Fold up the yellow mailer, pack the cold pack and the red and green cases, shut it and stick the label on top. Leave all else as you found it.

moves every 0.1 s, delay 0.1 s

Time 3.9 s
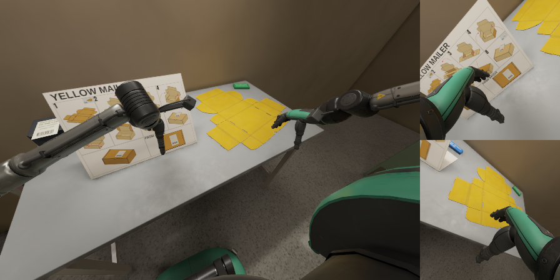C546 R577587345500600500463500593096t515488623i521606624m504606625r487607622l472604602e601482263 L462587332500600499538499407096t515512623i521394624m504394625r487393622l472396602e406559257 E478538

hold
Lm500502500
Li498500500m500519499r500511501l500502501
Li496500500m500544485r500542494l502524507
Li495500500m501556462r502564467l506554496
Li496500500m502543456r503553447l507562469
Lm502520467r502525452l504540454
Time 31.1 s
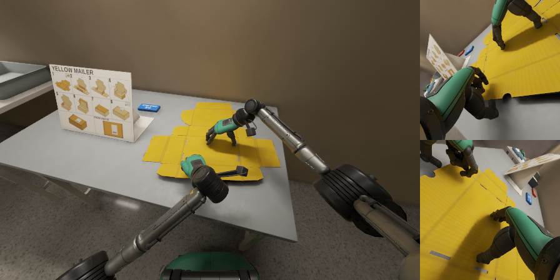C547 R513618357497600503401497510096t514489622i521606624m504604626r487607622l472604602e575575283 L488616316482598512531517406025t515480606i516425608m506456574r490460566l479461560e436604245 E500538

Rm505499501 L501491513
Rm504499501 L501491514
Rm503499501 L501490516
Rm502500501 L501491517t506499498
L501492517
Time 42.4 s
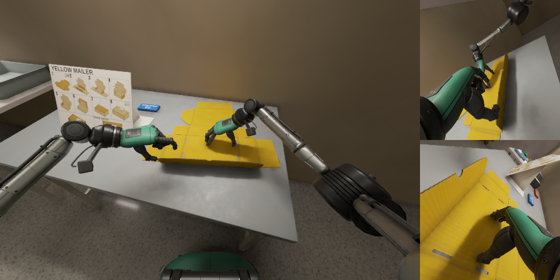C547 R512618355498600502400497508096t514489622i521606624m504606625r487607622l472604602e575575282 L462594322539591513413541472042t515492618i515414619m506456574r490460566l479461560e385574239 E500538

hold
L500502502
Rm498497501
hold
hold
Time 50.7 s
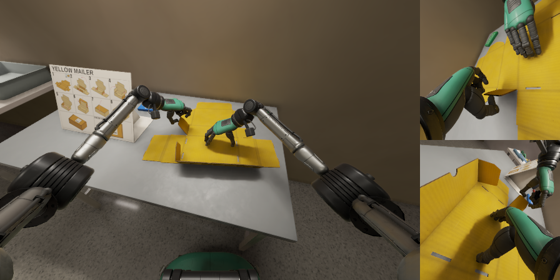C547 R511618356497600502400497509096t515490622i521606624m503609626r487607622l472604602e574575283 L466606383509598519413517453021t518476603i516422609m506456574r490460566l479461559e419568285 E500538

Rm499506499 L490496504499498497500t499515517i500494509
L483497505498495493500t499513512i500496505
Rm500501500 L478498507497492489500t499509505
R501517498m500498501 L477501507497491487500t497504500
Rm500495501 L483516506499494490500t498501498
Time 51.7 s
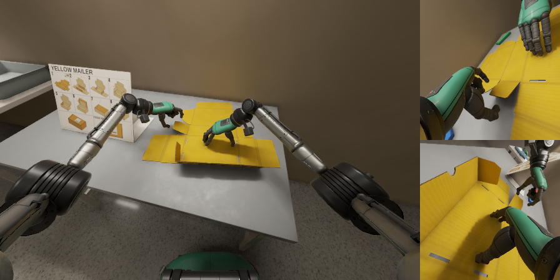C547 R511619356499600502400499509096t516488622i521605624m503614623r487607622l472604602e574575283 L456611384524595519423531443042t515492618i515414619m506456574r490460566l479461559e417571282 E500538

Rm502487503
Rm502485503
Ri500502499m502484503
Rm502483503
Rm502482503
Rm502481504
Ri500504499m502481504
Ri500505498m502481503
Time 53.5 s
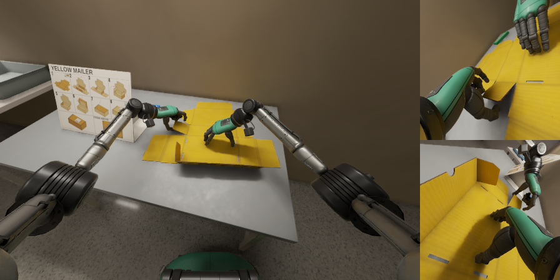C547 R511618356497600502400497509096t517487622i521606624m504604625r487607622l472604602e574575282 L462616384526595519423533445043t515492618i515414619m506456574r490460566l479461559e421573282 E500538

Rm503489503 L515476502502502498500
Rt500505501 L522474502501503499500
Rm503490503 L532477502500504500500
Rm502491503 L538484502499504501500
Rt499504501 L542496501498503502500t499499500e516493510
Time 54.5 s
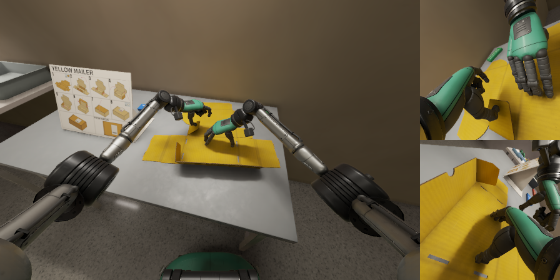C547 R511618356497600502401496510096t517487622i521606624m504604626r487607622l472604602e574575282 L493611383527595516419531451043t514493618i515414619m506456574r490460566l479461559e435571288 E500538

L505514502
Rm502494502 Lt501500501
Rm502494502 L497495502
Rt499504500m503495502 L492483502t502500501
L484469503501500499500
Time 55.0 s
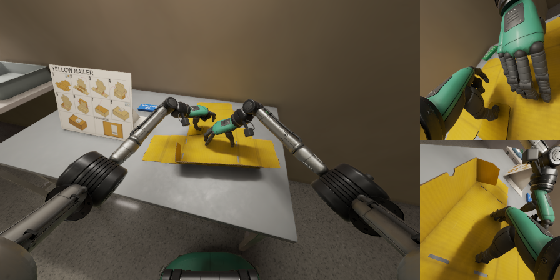C547 R511618356497600502401497510096t516488622i521606624m504605626r487607622l472604602e574575282 L494613383526595516419531451042t515492619i515414619m506456574r490460566l479461559e434571288 E500538

Rt498504500 L477461503501500498500t501499498i500502497
Rm502495502 L469462502501499498500t500494490i500507489
L463468499t500489488i501511489
Rm502495502 L459481492499504501500t499492498i500506499m500500499r500499499
L458493484497509504500t499501499i500500499m500500499r500499500
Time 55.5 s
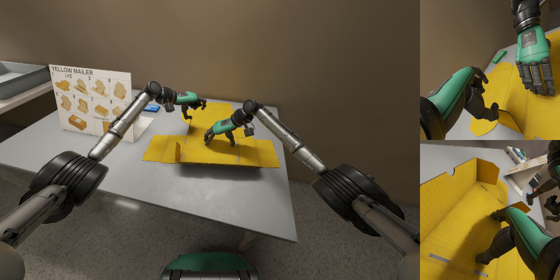C547 R511619356497600502401497510096t516489622i521606624m504606625r487607622l472604602e574575282 L480595383528594518419533451030t516484609i516423609m506456574r490460566l479461559e422569286 E500538

L457504479496513506500t500499497i500502498m499500500
Rm502496502 L456510478496513507500t501500495i501501496m500500501
Rt497504501 L456515478498510506500t501498496i501502498e474500487
L457519478501506505500t500498499i500503499e470505480
L457525479502503504500t501490498i502511496m500500498r500500498l500500498
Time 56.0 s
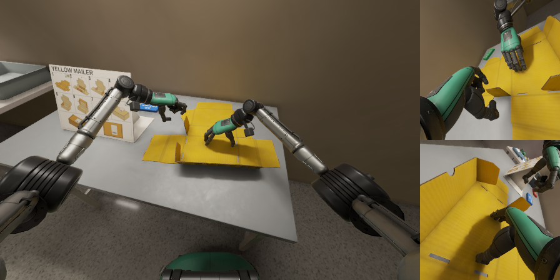C547 R511618356497600502401497510096t516488622i521606624m504605625r487607622l472604602e574575282 L458598371521597510409523465028t516483607i516424608m506456575r490459566l479461559e409569279 E500538

L458526481503502504500t500498500i500501500m500500499r500501500l501500500
Rm502497502 L459529482503501504500
Rm502497501 L460529484503501504500i499494502m500500501r500500501l500500501
L466530486502501504500t500502500
Rm502498501 L474530490502501503500
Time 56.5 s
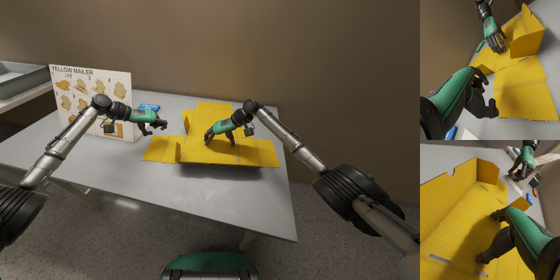C547 R511618356497600502401497510096t516489622i521606624m504605625r487607622l472604602e574575282 L437611361515598516407519469024t516480607i516426608m506456574r490460566l479461559e398573266 E500538

L484531494501501502500
Rt497504500 L492531498
Rm502498502 L498522500
L500511501
hold
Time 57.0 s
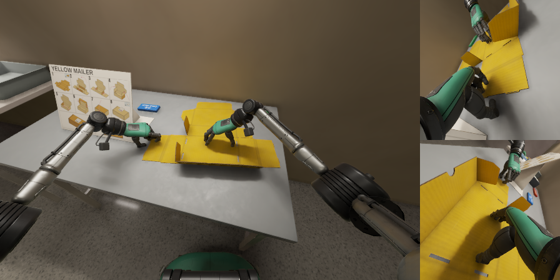C547 R511618356498600502401498510096t516489622i521606624m504606625r487607622l472604602e574575282 L431623358512598517406517470025t516480606i516426608m506456574r490460566l478461559e398576264 E500538

hold
Rt497503501
hold
Rm503498503
hold
Lt501501501
Rt496504500m503499502
hold
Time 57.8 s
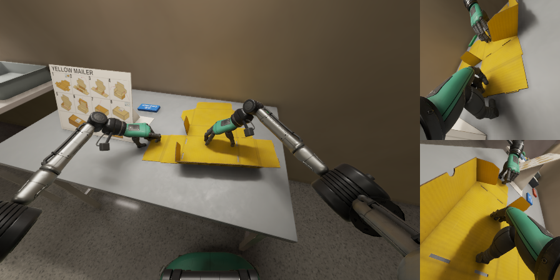C547 R511618356497600502401497510096t516489622i521606624m504606626r487607622l472604602e574575282 L431623358512598517406517470024t516480606i516426608m506456574r490460566l478461559e398576264 E500538

Rm503499501
Lt501502502
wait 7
Lt501502501
Rm503498501
hold
hold
hold
hold
hold
Lt502502501
hold
hold
Rm503498502 Lt503502501
hold
hold
hold
Rt495503501 Lt503502501
hold
hold
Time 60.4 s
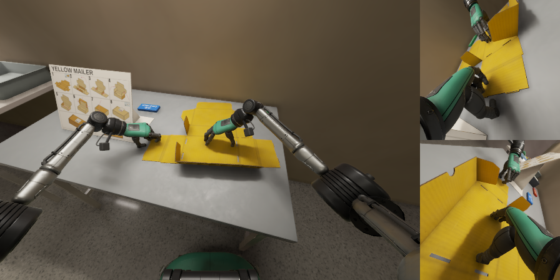C547 R511618356498600502401497511096t515489622i521606624m504606625r487607622l472604602e574575282 L431623358512598517406517471025t518481606i516426608m506456574r490460566l478461559e398575264 E500538

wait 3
Rt495504500m503500502
hold
L504505501
R499518498t496504501 L508505501
R498518498 L512505500
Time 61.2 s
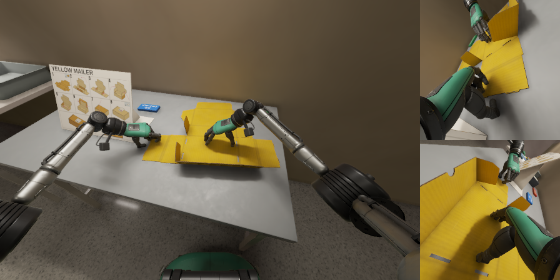C547 R511618356498600502401497511096t515490622i521606624m504606626r487607622l472604602e574575283 L431623358512598517406517471026t518482606i516426608m506456574r490460566l478461559e398576264 E500538

R497519498 L513506500
Rt496505501m503501501 L511506501t502501500
L509506501
Rt496506501m503503501 L508505501t503498500
Rm502504501 L507504501t503497499
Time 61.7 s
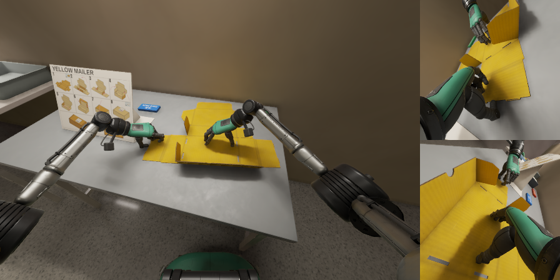C547 R510618356497600503401496511096t515487622i521606624m504603626r487607622l472604602e574575283 L435623358511598518406516471029t517484607i516425608m506456574r490460566l479461559e399576264 E500538

Rm502505501 L506501501t503496499
L506497502t504495498
Rm502506500 L507491502t504494498
L509484501t504494497
Rm502507500 L513479501t504493496
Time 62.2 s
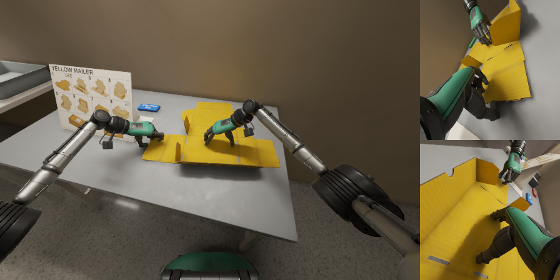C547 R511618356497600502401497511096t515487622i521606624m504604625r487607622l472604602e574575282 L435619358512598517406516471029t517485608i516425608m506456574r490460566l478461559e398575264 E500538

L518476500t504492496e495493502
Rm502508501 L521478500t504492496
L522483500t502497498i499497500
R499518498t497505501m502509501 L517488501t500504508i498491507
L508491502t499510514i499491510
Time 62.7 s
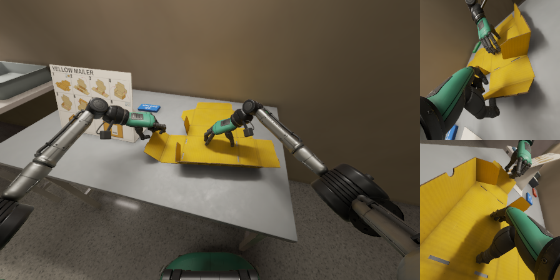C547 R510618356497600502401497511096t515488622i521606624m504605625r487607622l472604602e574575283 L441607357512598517406517471026t518481606i516422609m506456574r490460566l479461559e396572265 E500538

Rm502509500 L495492502498501497500t498511514i500494509
L485492503496502495500t498505508i500496505
Rm502509499 L477495504494503491500t497504502
Rm502510499 L476501504493505488500t498502499
L482517503495504490500t500501498
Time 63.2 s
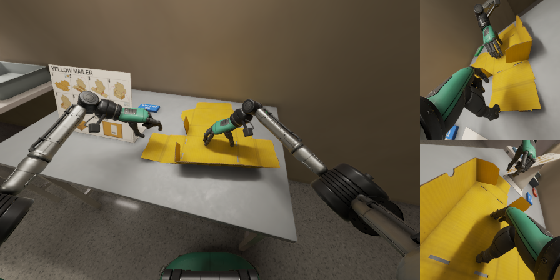C547 R510619356498600502401498510096t514488622i521606624m505610625r487607622l472604602e574575283 L434604357524597510407525473042t514492620i515414619m506456574r490460566l479461559e397570268 E500538

Rm501505500 L491529503498502493500
Rt498505501m501502501 L497525502500500497500
Rm500499501 L499512502
Rm500496502
Rm499494502
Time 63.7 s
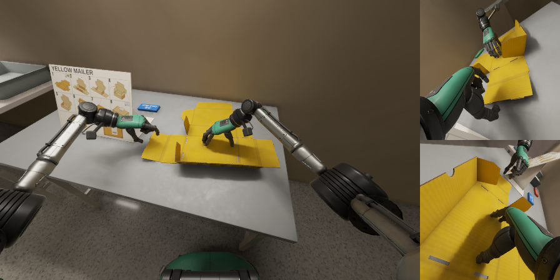C547 R510619356499600502400498510096t514487622i521606624m505615624r487607622l472604602e573575283 L432611357530595509408531475043t515493618i515414619m506456574r490460566l478461559e400572269 E500538

Rm499492502
Rt499505501m499491503
Rt499506501m499489503
Rm499488503
Rm499486503
Rm499485503
Rm499483503
Rt500506501m499482503
Ri501501500m499481504
Rm499480504
Rm499478504
Ri501502499m499477503 L501504502
Rm499476503 L506512501
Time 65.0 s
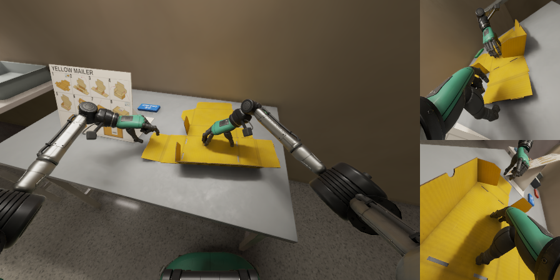C547 R510619356498600502400498509096t515485622i521604625m504611624r487607622l472604602e573575283 L432612357529595509408531475043t515493618i515414619m506456574r490460566l478461559e400572268 E500538

Ri501503499m499477503 L512516500500501498500
Rm500477503 L520510499500502497500
Ri501505498 L523498499501502496500
Ri500502499 L521486499501502494500
Ri499500500m499482503 L521478499501502492500
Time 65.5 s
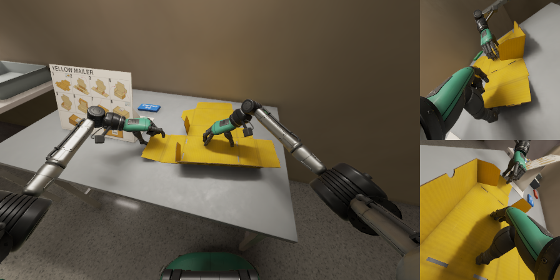C547 R510619356497600502400497509096t515485622i521605624m504604624r487607622l472604602e574575283 L441613356535593509409536478045t514495618i515414619m506456574r490460566l479461559e402576268 E500538

Ri500501500 L520467500502501491500t501497500
Rm499483504 L523459500502500492500t501498500e495498497
L529457499501500494500
Rm499483504 L537460499t501498500
Rm499484503 L545466499
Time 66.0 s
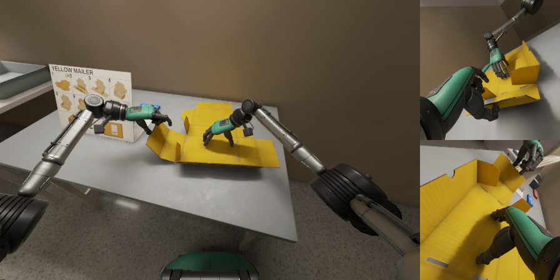C547 R509618356496600502400496508096t514486622i521606624m504604626r487607622l472604602e573575283 L455593355545589511414546479042t515492618i515414619m506456574r490460566l478461559e401575267 E500538

Rt501506502 L550474498
Rm499485502 L554484498
L549491498
Rm499486502 L529493500t502500500
Rm499487502 L502491502t502501500
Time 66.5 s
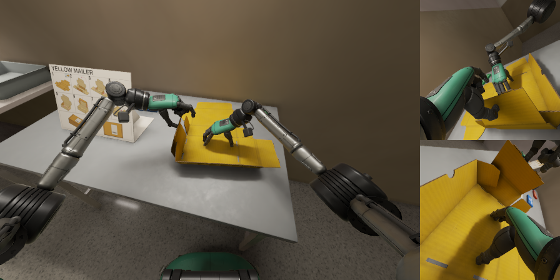C547 R509618356496600502400496508096t514486622i521606624m504604626r487607622l472604602e573575283 L478584353545589511414546480042t515492618i515414619m506456574r490460566l479461559e407576272 E500538

Rm499488502 L472488505
Rt501506501 L456489506t501503504i500496506
Rt501506501m499488502 L455493508499501501500t501510506i500492506
R504514499m499489502 L466497509499503505500t500515505i500488505
R506503498 L482500510498505511500t499514502i501486500
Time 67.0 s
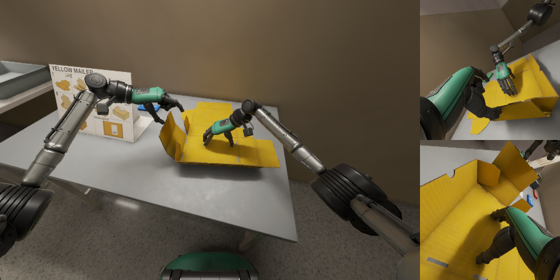C547 R510618356497600502400497508096t514487622i521606624m504605625r487607622l472604602e574575283 L461579355543590510413545481057t517502624i515405625m506456574r490460566l479461559e402571272 E500538

R510488497498502497500m499489503 L497504510497507516500t501509499
R517471493499504501500 L509506510497509518500t499505499
R521456488500506505500t500498501m500502500 L517509508498509518500
R525453483501508507500t500496500m501510498 L523513506498508516500
R526456481501509509500m501511497 L527519505498506514500
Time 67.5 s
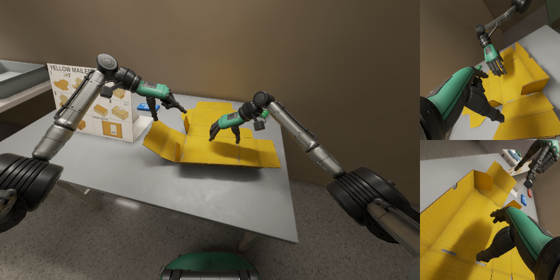C547 R518603350492600502402492516096t515489623i521606624m503599627r487607622l472604602e584575277 L464583358517598501402517492072t515512623i515395624m506456574r490460566l479461559e410562283 E500538

R526463478501509509500 L532525506499504511500
R525469474501508510500 L538530506500503509500
R523477468502508510500 L542534504500503508500e528501511
R521486462502509510500 L539531503500503507500
R519495455503509510500e538500443 L523519501
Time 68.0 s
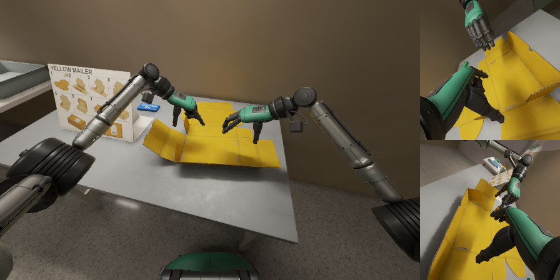C547 R529589336476597509408475530096t515488623i521606624m504606625r487607622l472604602e602577259 L481598360501600499400501499072t515512623i515395624m506456574r490460566l479461559e424561289 E500538

R516501453503508510500 L508507500501500501500
R513505454503507509500e533486438
R511507458502507508500e527481441
R509506469501505506500e518483456
R504504484 L500500500
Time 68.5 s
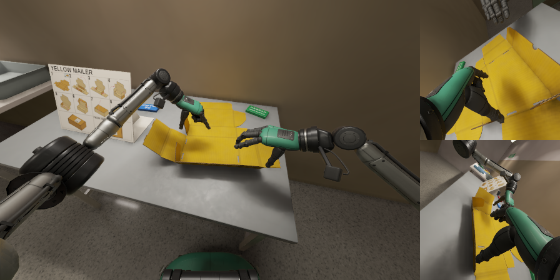C547 R535590316464591518418460540096t515488623i521606624m504606625r487607622l472604602e618571230 L483599361500600500400500499072t515512623i515395624m506456574r490460566l479461559e425562290 E500538

hold
hold
hold
hold
hold
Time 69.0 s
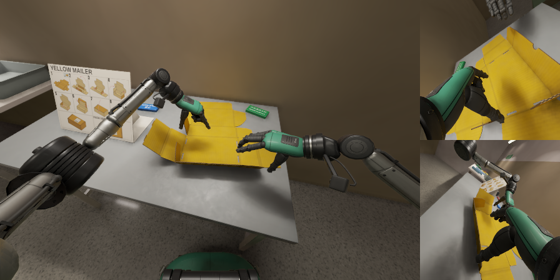C547 R536590314463591517418459540096t515488623i521606624m504606625r487607622l472604602e618570229 L483599361500600500400500499072t515512623i515395624m506456574r490460566l479461559e425562289 E500538

L500499498
L500499498
L500499498
hold
hold
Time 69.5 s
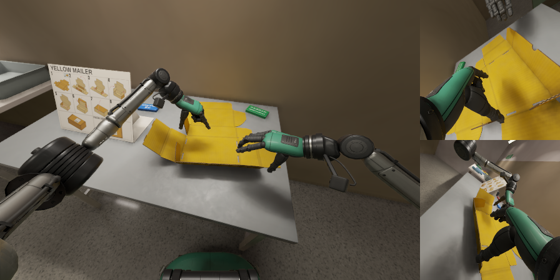C547 R536591314463591517418459540096t515488623i521606624m504606625r487607622l472604602e618570229 L483599360500600500400500499072t515512623i515395624m506456574r490460566l479461559e425562289 E500538

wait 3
Li501500500m500500505
Li504499500m499494524
Li507499500m499470544
Li507499500m499447544
Lm500448527
Lm502463508
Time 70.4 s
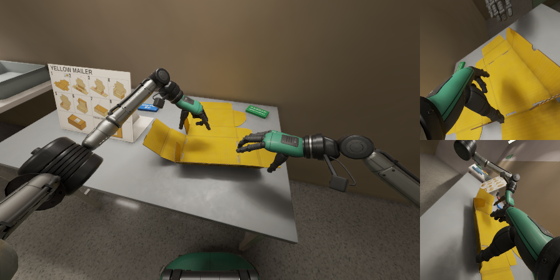C547 R536591314463591517418459540096t515488623i521606624m504606625r487607622l472604602e618570229 L483599360500600500400500499090t515512623i523394624m505420623r490460566l479461559e425562289 E500538

Lm501482500
hold
hold
hold
Ri499500500m500499500
Ri498500500m500485500r500492501l500499501
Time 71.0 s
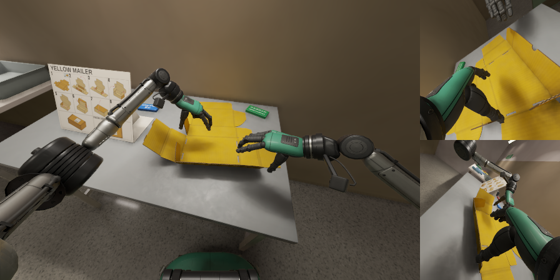C547 R536591314463591517418459540096t515488623i521606624m504606625r487607622l472604602e618570229 L483599360500600500400500499096t515512623i524394624m506393625r490460566l479461559e425562289 E500538

Ri496500500m501453485r500462496l502480507 L500500500
Ri495499500m501445465r502437471l505448499
Rm502456453r502445450l507437472
Rm501481463r502471450l505457453
Rr501494474l502484460
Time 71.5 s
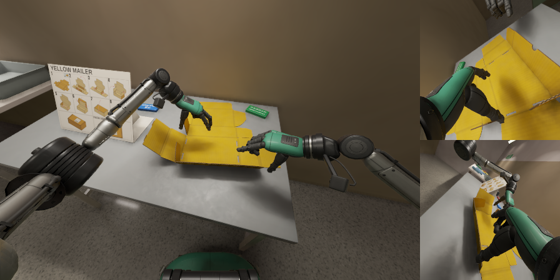C547 R536591314463591517418459540073t515488623i516605624m505546586r489541585l478544591e618570229 L483599360500600500400500499096t515512623i524394624m506393625r490460566l479461559e425562289 E500538

Rl500499483
Rr501500498l501500497
Rm500500499l501500498
hold
Rr500500498
Rl500500498
hold
Rr500500499
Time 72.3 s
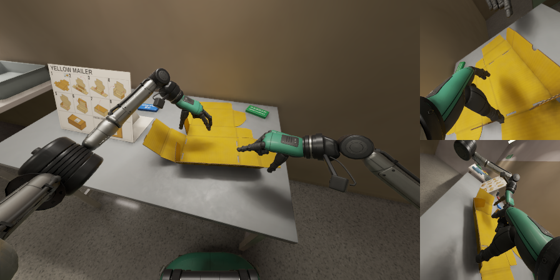C547 R536591314463591517418459540072t515488623i516605624m506544574r490540566l479538560e618570229 L483599360500600500400500499096t515512623i524394624m506393625r490460566l479461559e425562289 E500538

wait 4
R501501500t500507502i500498501 L510519499
R501503500t500513501i500492501 L520538499
R501504500t500515500i500489501 L522546498
R500504500t499512497i499488500 L516540500
R500504500t500507495i499490496l500501500 L508534500
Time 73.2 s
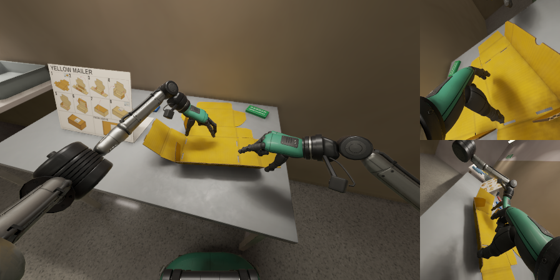C547 R536592314463591517418459540053t515501624i516596625m506544574r490540566l479538560e618570228 L490613360500600500400500499096t515512623i524394624m506393625r490460566l479461559e431567288 E500538

R500504500t500512501i500485501m500500499r500501499l500501499 L503528499
R500504500t500499501i500498498m501500500r500501500l500501500 L500516499
R500505500t500501498i500499497
Rt501513500i501487497m500500499r500500499l500500499
R501502502500500500500t500497500i500501497m499500500r500499500l500499500 Lm501499502
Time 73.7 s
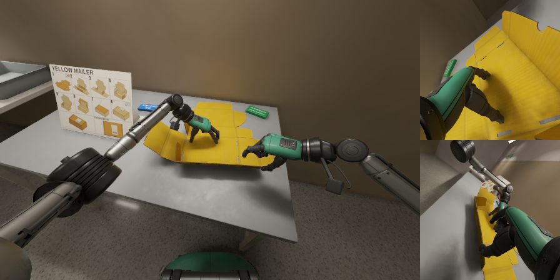C547 R536594315463591518418459540041t515508622i515585622m507544574r490541566l479540560e617571229 L492620361502600501400502499096t514513623i524394624m506394624r490460566l479461559e433569288 E500538

Rt500500498i500502500
R500500502t500508496i500494499m500500499r500500499l501500499
Rt500496497i500504498m500500501r499500500l501500500 Lt501498501m500498502
Rt500500499i500500499m501500500
Rt501505499i501495499m500500498r500500498l500500499
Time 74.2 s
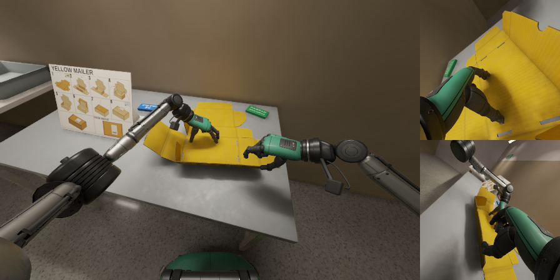C547 R536594315463591518418459540033t516514620i515580620m506544574r490540565l479539559e617571228 L492619361502600501400502499096t515513623i524394624m507395625r490460566l479461559e433569288 E500538

Rt499496498i500504499m500500501r500500501l500500501 L499512499m500497501
Rm500500501
R500500503l500500501 Lm499497501
hold
Ri500501500 Lm499496501
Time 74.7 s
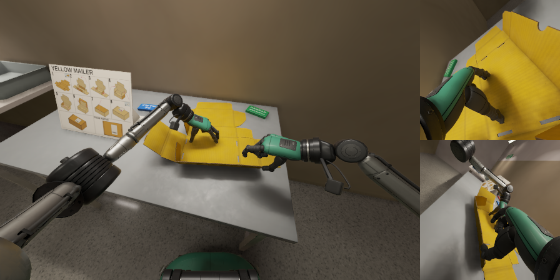C547 R536594315463591518418459540042t515508618i515586619m506544574r490540566l479539560e617572229 L492619361503600501400503499096t515513623i524394624m507395625r490460566l479461559e433569288 E500538

R501501502 Lt500498501
hold
R501509503500501501500
R502524506501501502500 Lm499495501
R503529513501501503500
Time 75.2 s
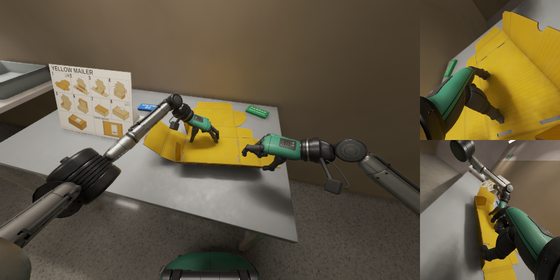C547 R536596316463591518418458540043t515507618i515586619m506544574r490540566l478539560e616573228 L492619361503600501400503499096t515512623i524394624m507395626r490460566l479461559e433569288 E500538

R505521522501501503500
R504507531502499504500 Lm499495500
R499495535502495505500
R491490536503492505500
R482491535502491504500
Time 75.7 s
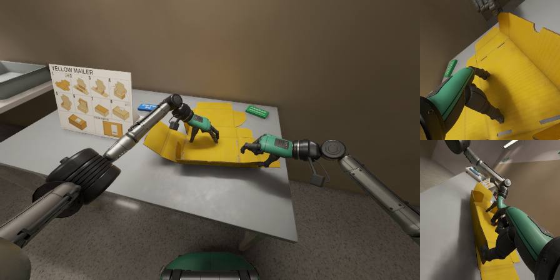C547 R536601328456588519420452536043t515507618i515586619m506544574r490540566l478539560e608582238 L492619361503600502400503499096t515512623i524394624m506394626r490460566l478461559e433569288 E500538

R472497530501491503500
R465503523500491501500t501501500 Lm499494499
R461509513500491499500
R461512502500492498500
R463515491500494498500t501500501
